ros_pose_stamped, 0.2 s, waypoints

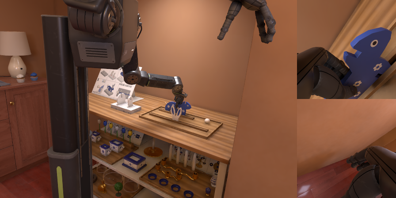R 441 -229 531, 0 0 -100, 100 0 0, 81, tips 13 -10 103, 18 89 104, 3 90 105, -11 90 102, -24 88 86. L 331 617 68, -21 12 -97, -48 -88 0, 6, tips 12 -28 105, 20 -46 106, 5 -46 106, -8 -34 56, -18 -33 50. Base. Camera 287 -788 532, -10 95 -29, 99 12 5
right_pose: {position: {x: 0.4411, y: -0.2293, z: 0.5306}, orientation: {x: -0.707, y: -0.707, z: 0.001, w: 0.001}}
right_gripper: {position: 0.0806}
right_thumb: {thumb_x: 0.0125, thumb_y: -0.0104, thumb_z: 0.1033}
right_index: {index_x: 0.0178, index_y: 0.0890, index_z: 0.1043}
right_middle: {middle_x: 0.0033, middle_y: 0.0896, middle_z: 0.1053}
right_ring: {ring_x: -0.0105, ring_y: 0.0899, ring_z: 0.1022}
right_little: {little_x: -0.0237, little_y: 0.0879, little_z: 0.0858}
left_pose: {position: {x: 0.3310, y: 0.6167, z: 0.0677}, orientation: {x: -0.961, y: 0.248, z: 0.117, w: 0.031}}
left_gripper: {position: 0.0056}
left_thumb: {thumb_x: 0.0123, thumb_y: -0.0275, thumb_z: 0.1048}
left_index: {index_x: 0.0204, index_y: -0.0457, index_z: 0.1063}
left_middle: {middle_x: 0.0052, middle_y: -0.0458, middle_z: 0.1057}
left_ring: {ring_x: -0.0085, ring_y: -0.0340, ring_z: 0.0557}
left_little: {little_x: -0.0176, little_y: -0.0333, little_z: 0.0500}
base: {forward: 0.0000, left: 0.0000, turn_left: 0.000}

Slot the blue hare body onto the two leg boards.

right_pose: {position: {x: 0.4411, y: -0.2292, z: 0.5306}, orientation: {x: -0.707, y: -0.707, z: 0.001, w: 0.001}}
left_pose: {position: {x: 0.3309, y: 0.6165, z: 0.0671}, orientation: {x: -0.961, y: 0.248, z: 0.117, w: 0.030}}
left_gripper: {position: 0.0000}
left_thumb: {thumb_x: 0.0133, thumb_y: -0.0355, thumb_z: 0.1018}
left_index: {index_x: 0.0194, index_y: -0.0397, index_z: 0.1043}
left_middle: {middle_x: 0.0052, middle_y: -0.0438, middle_z: 0.1037}
left_ring: {ring_x: -0.0085, ring_y: -0.0340, ring_z: 0.0551}
left_little: {little_x: -0.0174, little_y: -0.0333, little_z: 0.0501}
base: {forward: -0.0001, left: 0.0000, turn_left: 0.000}
